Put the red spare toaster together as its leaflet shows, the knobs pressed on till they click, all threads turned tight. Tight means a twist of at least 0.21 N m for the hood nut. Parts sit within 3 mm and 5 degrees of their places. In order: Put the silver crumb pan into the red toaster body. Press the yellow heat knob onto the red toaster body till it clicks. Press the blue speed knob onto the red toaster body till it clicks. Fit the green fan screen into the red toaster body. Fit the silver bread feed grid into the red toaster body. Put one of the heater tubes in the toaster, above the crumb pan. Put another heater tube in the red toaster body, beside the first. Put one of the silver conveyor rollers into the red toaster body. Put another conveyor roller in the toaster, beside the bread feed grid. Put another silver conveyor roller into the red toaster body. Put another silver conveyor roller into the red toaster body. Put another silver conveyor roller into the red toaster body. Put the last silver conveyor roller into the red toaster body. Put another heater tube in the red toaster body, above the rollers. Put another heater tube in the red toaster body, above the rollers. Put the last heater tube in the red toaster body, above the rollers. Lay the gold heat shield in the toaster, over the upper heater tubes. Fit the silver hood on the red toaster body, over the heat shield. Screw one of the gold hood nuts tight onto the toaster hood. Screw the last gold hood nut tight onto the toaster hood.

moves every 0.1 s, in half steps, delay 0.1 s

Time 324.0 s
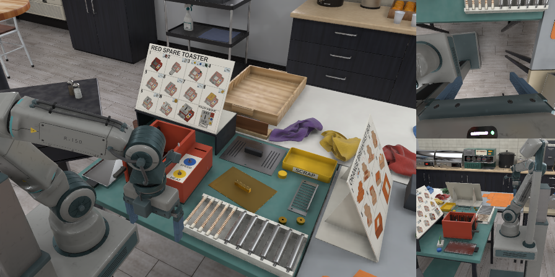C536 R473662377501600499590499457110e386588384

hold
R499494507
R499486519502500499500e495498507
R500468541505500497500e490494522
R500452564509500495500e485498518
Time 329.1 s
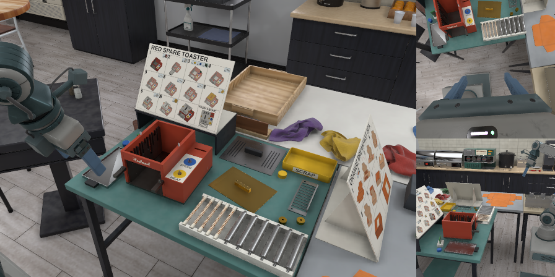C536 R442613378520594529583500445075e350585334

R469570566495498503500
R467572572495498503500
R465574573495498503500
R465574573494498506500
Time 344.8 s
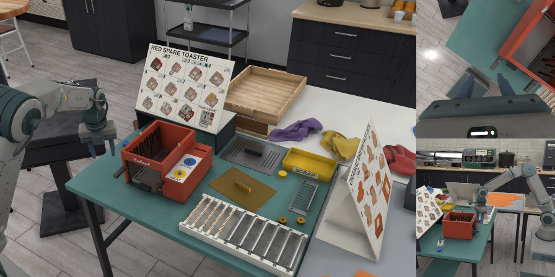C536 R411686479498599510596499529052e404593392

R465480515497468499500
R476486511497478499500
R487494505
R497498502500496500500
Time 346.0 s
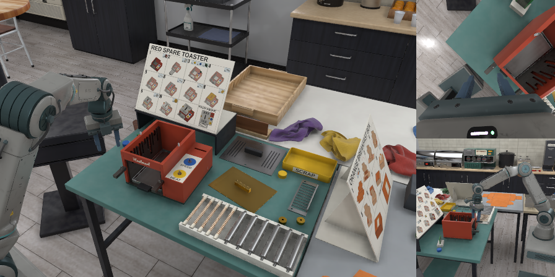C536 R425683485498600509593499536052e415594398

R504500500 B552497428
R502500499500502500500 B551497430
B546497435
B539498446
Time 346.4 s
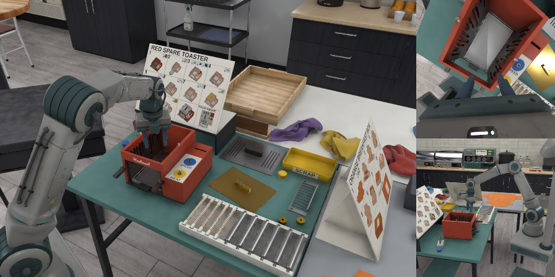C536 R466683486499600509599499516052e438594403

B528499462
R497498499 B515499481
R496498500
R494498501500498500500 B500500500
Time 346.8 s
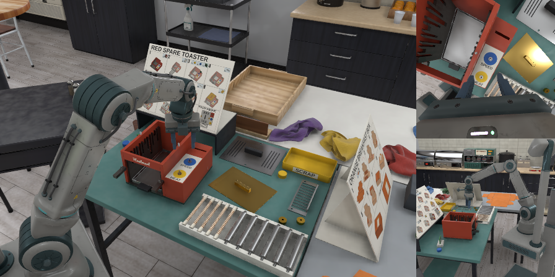C536 R481683485500600509600499509052e446594404

B501500498
B503500495
R502500499 B504500493
B505500492
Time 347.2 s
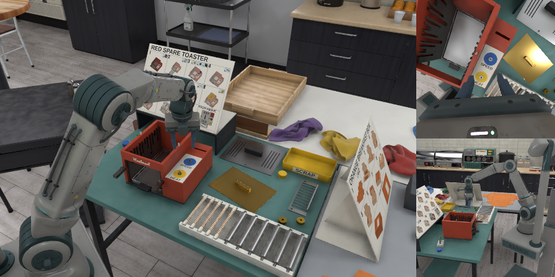C536 R482683485500600509600499509052e447594404

B506500491
B507499490
B508499489
B508499489
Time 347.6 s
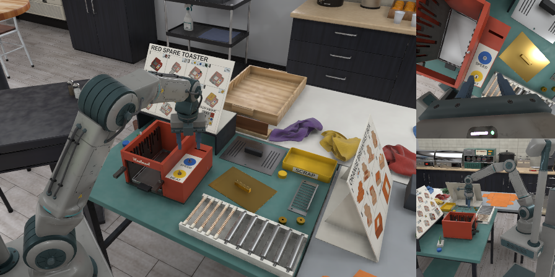C536 R487683484500600509600499506052e451594404

B509499488
B509499487
B510499486
B510499487
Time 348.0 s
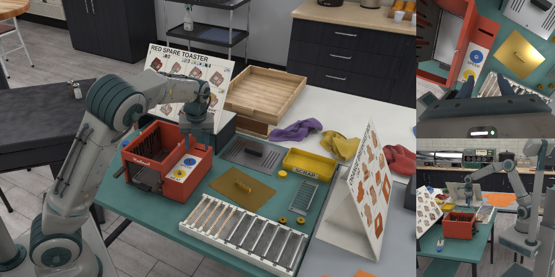C536 R495683482500600509600499502052e455594404

B511499486
B511499486
B512499485
B512499485
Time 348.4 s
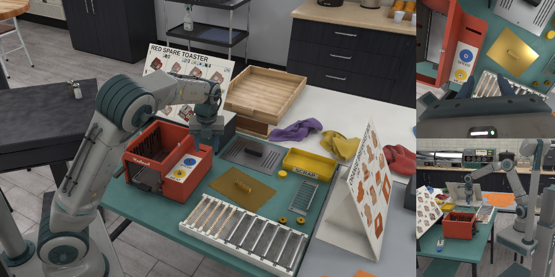C536 R503683480501600509600499498052e460594404

B512499484
B511499485
B511499485
B511499485
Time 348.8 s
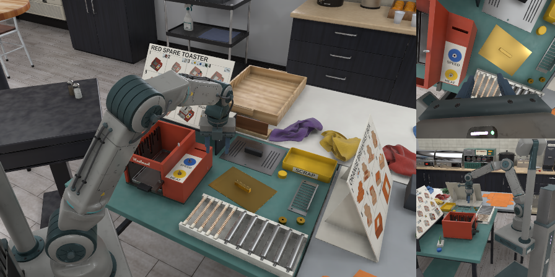C536 R512683478501600509600499493052e465594403

B511499485
B510499486
B510499487
B509499488
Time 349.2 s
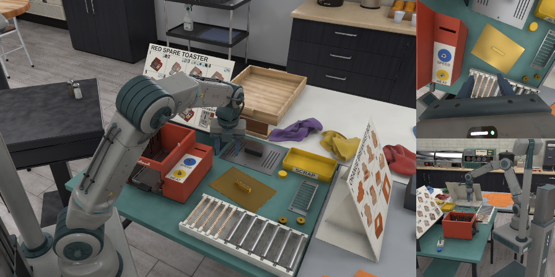C536 R520683475502600509599499489052e470594402

B509499488
B508499489
B507499490
B506500491
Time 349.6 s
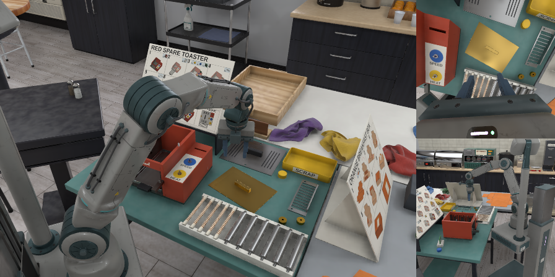C536 R526683473502600509599499486052e474594402

B505500492
B504500492
B504500494
B503500495
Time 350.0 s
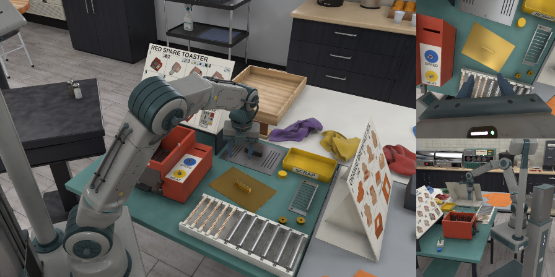C536 R529683471502600509599499484052e476594401

hold
hold
hold
hold
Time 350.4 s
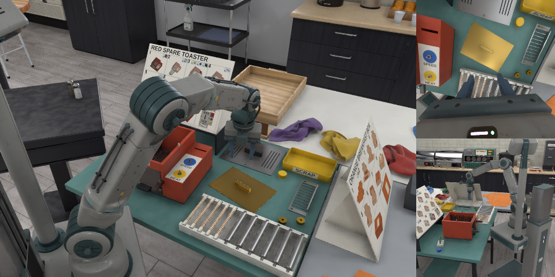C536 R530683471502600509599499484052e477594401

hold
hold
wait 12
R508508507500508500500
R520518514502516499500
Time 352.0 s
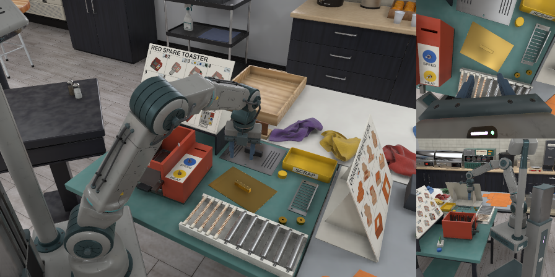C536 R531683471502600509598499482052e477594402

R533530525502526499500
R541536532503532498500
R546540536503536498500
R548542535503538498500
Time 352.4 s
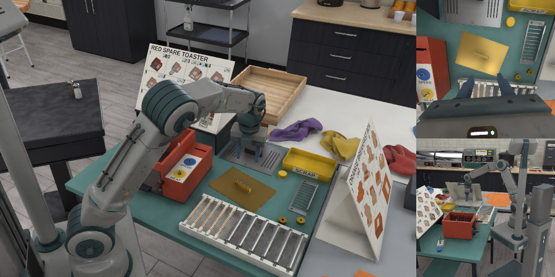C536 R538690477505599510592499462052e483599407

R548542535503540498500
R548542535503540498500
R546542536505538497500
R546542536505538497500
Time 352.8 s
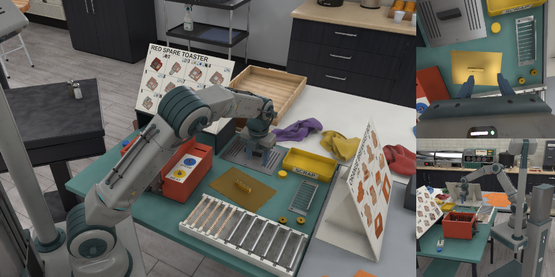C536 R548699484508599510578500438052e490607416

R548542535502538496500
R548542535502538496500
R548542535502538496500
R548542535502538496500
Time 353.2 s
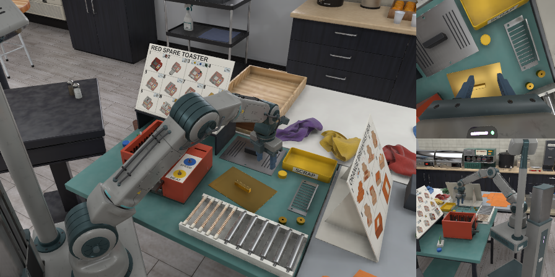C536 R557708492513599509559500419052e495617425

R548542535502538496500
R548542535502538496500
R547542533502538496500
R547542533501538495500
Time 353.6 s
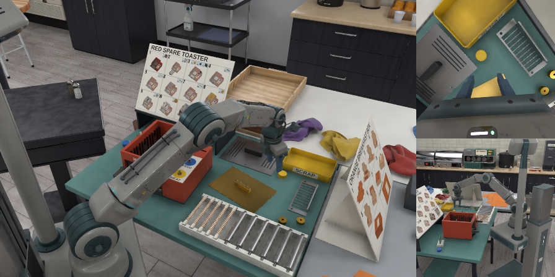C536 R567716499517598506535500406052e498630435

R547542533501536495500
R543538531500534496500
R534530524501528497500
R523520517501518497500
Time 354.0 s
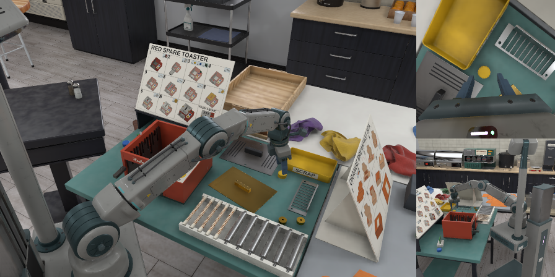C536 R575724505520598502512499401052e501647444

hold
R504504502502502499500
R500500500
R500500500500500500500
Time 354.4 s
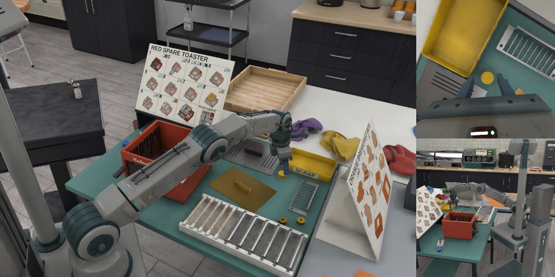C536 R577725506521598502508500400052e501650445

hold
hold
hold
R497508495
R495518491
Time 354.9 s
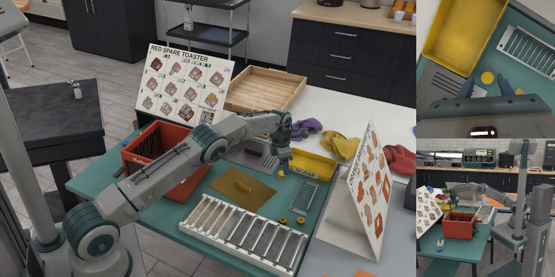C536 R577725506521598502508500400052e501650445

R496524493
R498524497
R500522500
R499518498
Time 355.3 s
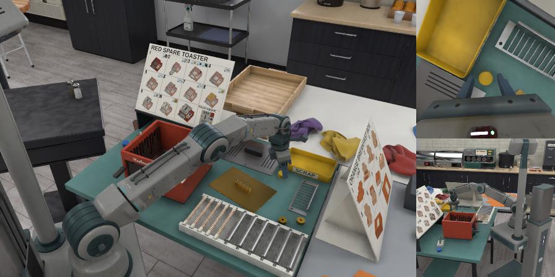C536 R576730505521598502508500400052e501651445

R500512500
hold
hold
R500498500500500500471
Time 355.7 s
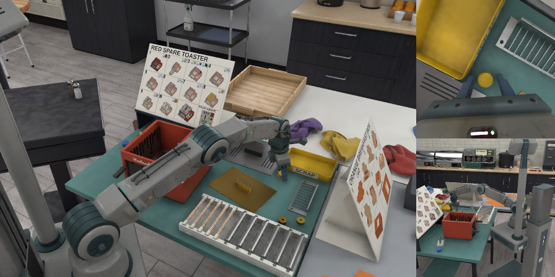C536 R576732505521598502508500400052e502651445

hold
hold
hold
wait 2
R499486498
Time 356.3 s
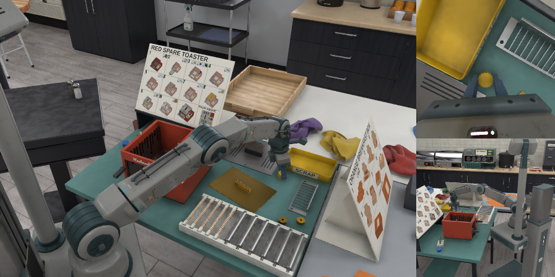C536 R576732505521598502508500400033e502651445

R496472498
R480458493500502500500
R455458486500504500500
R428458479500506500500
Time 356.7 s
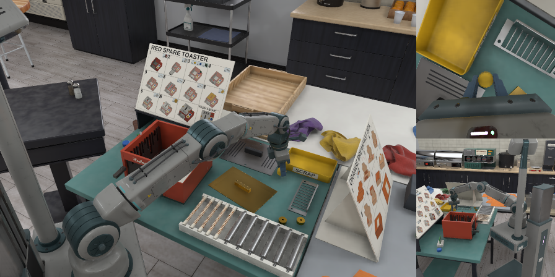C536 R572725503521598502507500400033e499642444

R408462472500508500500e453388474
R397464469498508501500
R394464468499508503500
R396464467499508503500
